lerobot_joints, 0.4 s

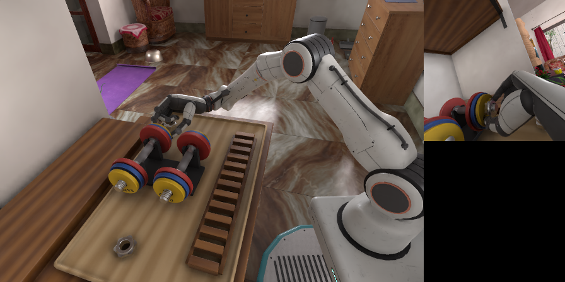R joints 55 52 82 64 102 -112, 647 -341 87, 49 79 -35, 83 -30 48, 28, tips 19 31 177, 22 99 178, 9 61 105, -14 57 94, -30 56 85. Torso joints 362. Base. Camera 463 332 596, 2 -76 -65, -100 1 -4
{"j1.pos": 55.3, "j2.pos": 51.9, "j3.pos": 82.0, "j4.pos": 63.8, "j5.pos": 102.0, "j6.pos": -112.5, "grip.pos": 20, "thumb_x.pos": 19.5, "thumb_y.pos": 31.1, "thumb_z.pos": 176.5, "index_x.pos": 21.7, "index_y.pos": 98.5, "index_z.pos": 177.9, "middle_x.pos": 9.0, "middle_y.pos": 61.4, "middle_z.pos": 105.4, "ring_x.pos": -13.9, "ring_y.pos": 57.3, "ring_z.pos": 93.5, "little_x.pos": -30.4, "little_y.pos": 55.8, "little_z.pos": 84.6, "t1.pos": 361.9, "forward.pos": 0.0, "left.pos": 0.0, "turn_left.pos": 0.0}

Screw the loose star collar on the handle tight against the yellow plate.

{"j1.pos": 55.0, "j2.pos": 50.3, "j3.pos": 82.4, "j4.pos": 62.9, "j5.pos": 97.9, "j6.pos": -104.9, "grip.pos": 3, "thumb_x.pos": 24.3, "thumb_y.pos": 68.5, "thumb_z.pos": 166.2, "index_x.pos": 26.1, "index_y.pos": 66.7, "index_z.pos": 167.5, "middle_x.pos": 9.1, "middle_y.pos": 60.9, "middle_z.pos": 96.9, "ring_x.pos": -13.9, "ring_y.pos": 57.3, "ring_z.pos": 86.9, "little_x.pos": -29.2, "little_y.pos": 56.9, "little_z.pos": 78.0, "t1.pos": 362.0, "forward.pos": 0.1, "left.pos": 0.0, "turn_left.pos": 0.0}
